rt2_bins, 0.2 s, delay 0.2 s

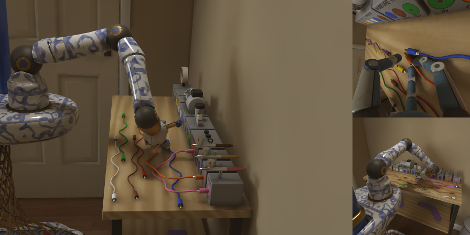R 546 -69 23, 28 72 -64, -26 -59 -77, 24, tips 0 -32 147, 11 7 146, -12 8 146. Base. Camera 405 -1501 660, 13 93 -35, 99 -11 6

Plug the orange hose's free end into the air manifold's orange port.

0 128 128 126 128 128 128 212 128 128 128 128 128 128 128 128 128 128 128 128
